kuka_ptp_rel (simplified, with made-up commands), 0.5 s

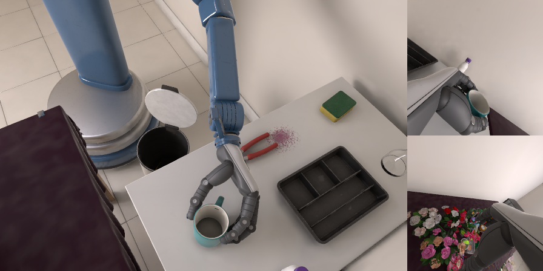R joints 101 15 -98 85 -115 74 -105, 844 70 1156, 0 0 -100, 100 0 0, 136, tips 21 -15 175, 30 148 177, 6 149 178, -18 150 173, -40 147 146. L joints -22 43 20 86 55 0 74, 644 765 880, 91 -34 -25, -36 -93 0, 69, tips 22 -18 177, 29 -107 178, 6 -109 178, -18 -109 173, -39 -105 155. Torso joints 451. Camera 809 774 1547, -50 -11 -86, -25 97 2

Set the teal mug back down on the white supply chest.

L: PTP_REL {A1 -0.28, A2 0.06, A3 0.13, A4 0.14, A5 0.07, A6 0.07, A7 0.07}
L: GRIP(71.8)
L: SET_thumb({thumb_x -1.4, thumb_y 31.1, thumb_z 4.2})
L: SET_index({index_x 0.5, index_y -19.2, index_z 3.1})
L: SET_middle({middle_x -0.6, middle_y -11.6, middle_z 2.9})
L: SET_ring({ring_x 0.1, ring_y -3.8, ring_z 1.0})
L: SET_little({little_x 0.0, little_y -1.1, little_z 0.0})
